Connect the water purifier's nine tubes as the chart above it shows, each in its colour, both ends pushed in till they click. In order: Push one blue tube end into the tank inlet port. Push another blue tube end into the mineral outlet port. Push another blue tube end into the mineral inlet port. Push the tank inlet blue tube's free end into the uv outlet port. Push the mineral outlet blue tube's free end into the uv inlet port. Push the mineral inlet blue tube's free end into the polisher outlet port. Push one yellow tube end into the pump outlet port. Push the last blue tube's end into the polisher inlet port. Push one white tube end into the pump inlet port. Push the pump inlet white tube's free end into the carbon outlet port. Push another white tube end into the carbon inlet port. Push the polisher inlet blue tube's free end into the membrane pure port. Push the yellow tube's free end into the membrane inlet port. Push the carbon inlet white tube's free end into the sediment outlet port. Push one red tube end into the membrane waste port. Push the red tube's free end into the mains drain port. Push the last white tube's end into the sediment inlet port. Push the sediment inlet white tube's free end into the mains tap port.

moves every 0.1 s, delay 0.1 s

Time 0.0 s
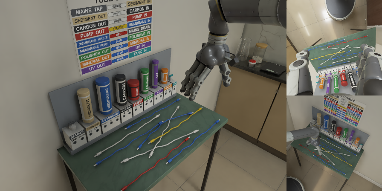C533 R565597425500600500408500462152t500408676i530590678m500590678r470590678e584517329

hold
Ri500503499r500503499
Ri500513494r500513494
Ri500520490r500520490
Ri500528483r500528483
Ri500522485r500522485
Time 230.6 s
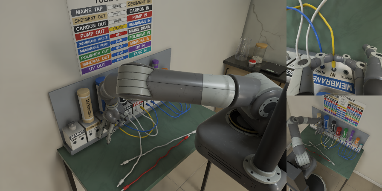C533 R468691471507598517431517430000t500486659i530595676m500507659r470607671e497569384

R496499502
R495497502
R495497501
R496498501
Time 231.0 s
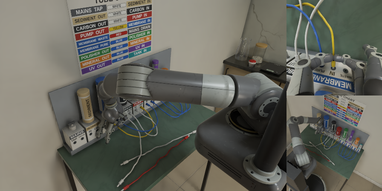C533 R466691472507598517431517429000t500486659i530595676m500507659r470607671e497570385

hold
hold
R497499503501498501500
R495498505502497502500
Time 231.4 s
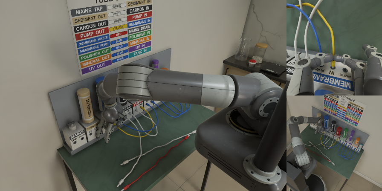C533 R466691472507598517431517429000t500486659i530595676m500507659r470607671e497570385

R493498506503496503500
R493498507503496503500
R492497508
R492498508
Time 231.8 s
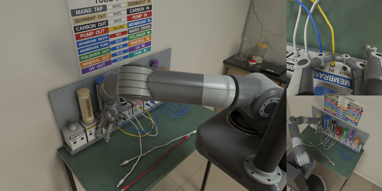C533 R464690473503598520435517426000t500486659i530595676m500507659r470607671e497570384

R492498508
R495498505m500476484
R497498503t500516490i500501500m500478486
R499499500i500502499r500501499
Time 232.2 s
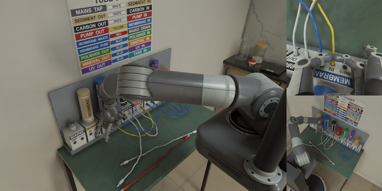C533 R464690474502598521435517426000t500486659i530595676m500507659r470607671e497570384

R501500499m500478485
R502500498t500517489m500477484r500500499
Rt500517488m500476483r500497501
Rt500516489i500499501m500477485r500495503
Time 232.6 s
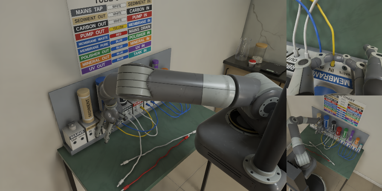C533 R464691473502598521435517426000t500487659i530596675m500507660r470606671e498569383

Rt500513491i500496502m500482489r500492505
Rt500509494i500495502m500487493r500491504
Ri500497501m500488493r500495502
Rt500506495i500507497m500492495r500505497
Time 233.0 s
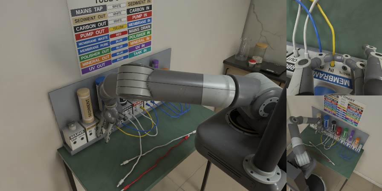C533 R464691473502598521435517426000t500486660i530592677m500508660r470596676e498569383

Rt500500497i500517491m500502498r500519489
Rt500495498i500522487m500508500r500521487
Ri500517490m500509500r500517488
Rt500495500i500514490r500513490
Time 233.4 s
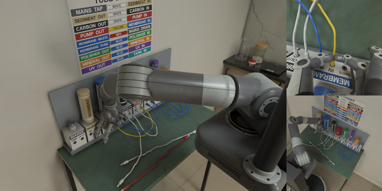C533 R464691473502598521435517426007t500483658i530613666m500514660r470617663e498569383

Ri500511492
Rt500499500i500508493
hold
hold
